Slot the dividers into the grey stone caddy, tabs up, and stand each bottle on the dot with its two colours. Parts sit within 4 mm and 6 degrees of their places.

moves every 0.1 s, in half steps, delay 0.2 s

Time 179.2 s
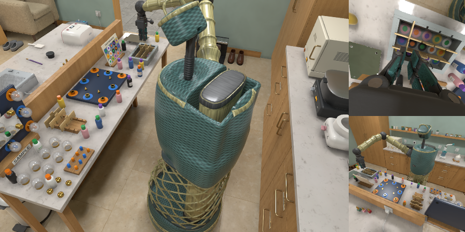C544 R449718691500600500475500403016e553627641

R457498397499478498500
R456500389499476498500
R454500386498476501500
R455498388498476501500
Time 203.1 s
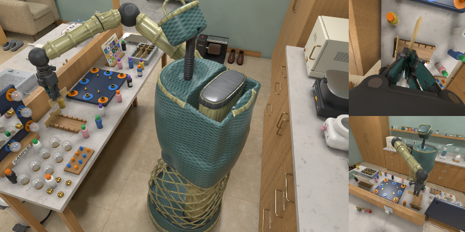C544 R356708504500600501592500460003e454623570

R552500599502524499500
R552500599502524499500
R550500598500524497500
R551500600500524497500
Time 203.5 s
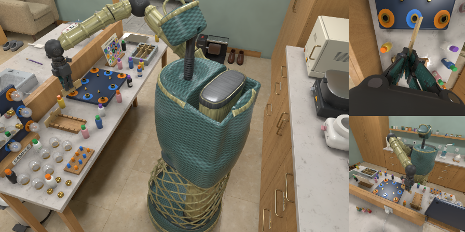C544 R367708525500600501583500444003e466617585

R551500600502524499500e563480557
R551498597502524499500e564480552
R550498596500524497500e564484552
R550500598500524497500e565488550
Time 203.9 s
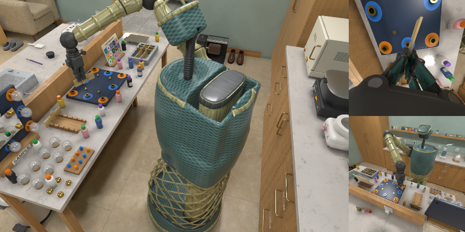C544 R378708547501600501572500430003e480613598

R550500598502524499500e566490548
R551498597502524499500e567492546
R551498597502524499500e565492543
R551500597502524499500e566494542
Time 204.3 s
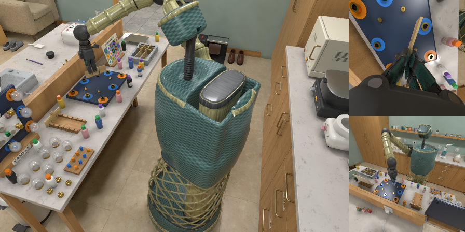C544 R389708568502600501558500419003e494611609

R551500597502524499500e564498539
R551500597500524497500e564500536
R550498598502524499500
R550498598502524499500
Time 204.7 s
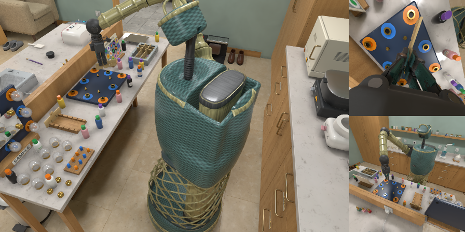C544 R400708589503600500542499409003e509610618

R551500597502524499500
R551500597502524499500
R551498597502524499500
R548498597502524499500
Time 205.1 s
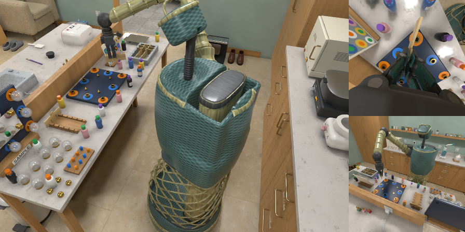C544 R411708611503600500526499403003e523612625

R550500598502524499500e552508520
R550500598502524499500e552508518
R551498597502524499500e550510519
R551500597502524499500e548512518
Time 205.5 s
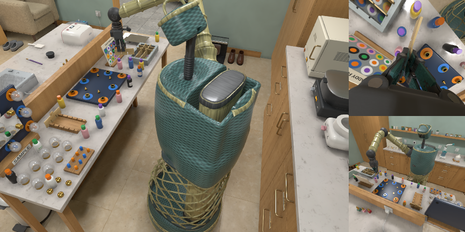C544 R422708632503600500508500400003e535614630

R551500597502524499500e544514517
R550500596502524499500e540514515
R549498594502522499500
R547498588502522499500
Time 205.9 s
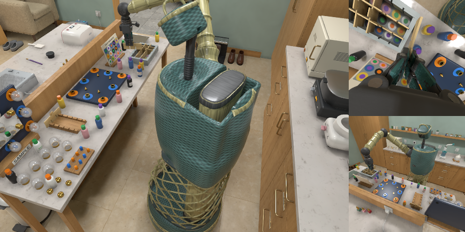C544 R433708653504600499490500401003e545617634

R539508576502520499500
R531522562502516499500
R521540542502510499500
R511552524
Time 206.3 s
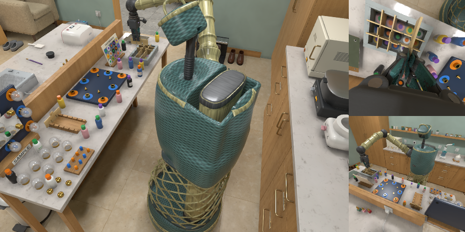C544 R442710670504600499475500403003e551621637

R506552511500502500500
R501544502500502500500
R499530498
hold
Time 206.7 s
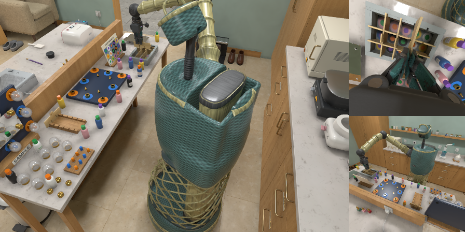C544 R444721674505600499472500404003e550626640

hold
R500498497
hold
hold
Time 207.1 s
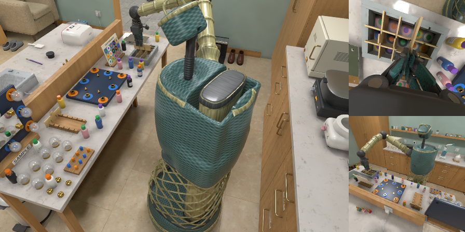C544 R444723673505600499473500404003e550626640

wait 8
R500504497
R500508497500498500500
R500514497
R500516497
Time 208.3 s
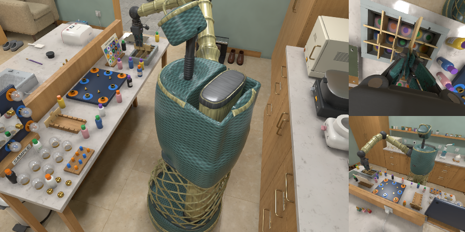C544 R444724673505600499473500404003e550627640

R500516500
R500516500
R497514500
R496506501
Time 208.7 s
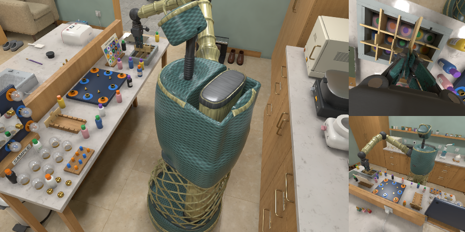C544 R444728673505600499473500404003e549628641

R496506498
R499510498
hold
R500504500
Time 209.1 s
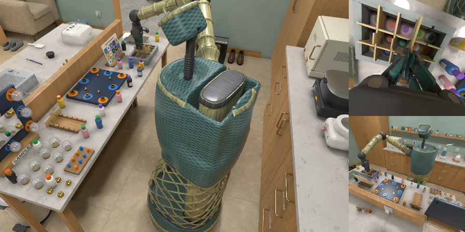C544 R444730673505600499473500404003e548629641

hold
hold
hold
R502500496501500504500
R505504496502500509500
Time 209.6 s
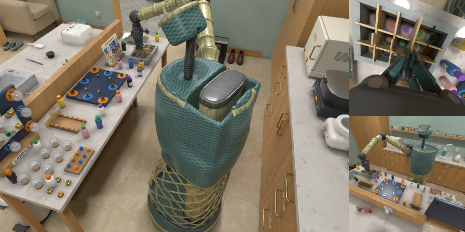C544 R444730673505600499473500404003e548629642

R503512498
R502520499
R499526498
R499526498
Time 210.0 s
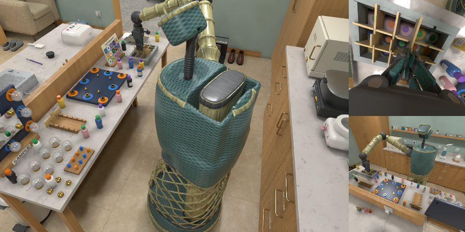C544 R444732673500600500473500404003e551630642

R502518499
R502510499
R499504498
R499500498
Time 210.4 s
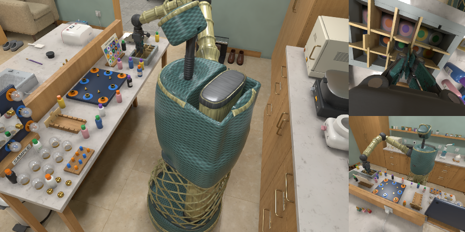C544 R444737673501600500473500404003e550632643

hold
hold
R500500500500500500510
hold
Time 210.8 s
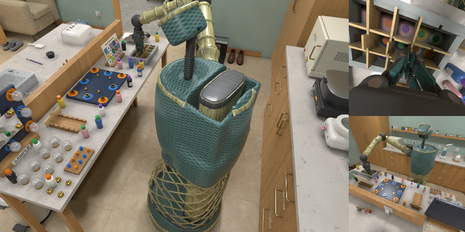C544 R444737673501600500473500404003e550632643

hold
hold
R500486497
R500464497
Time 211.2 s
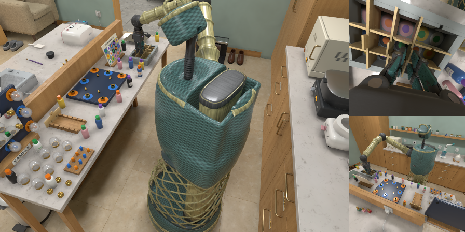C544 R444738673501600500473500404016e550632643

R499440498e507474487
R499422498
R497420492500502500500
R492432483500504500500
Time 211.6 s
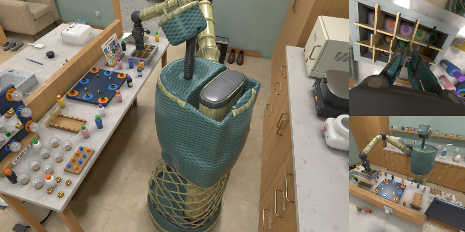C544 R444726673501600500473500404016e552627641

R480454465500508500500
R465480443499514498500
R455494423500520500500
R448498411502524499500
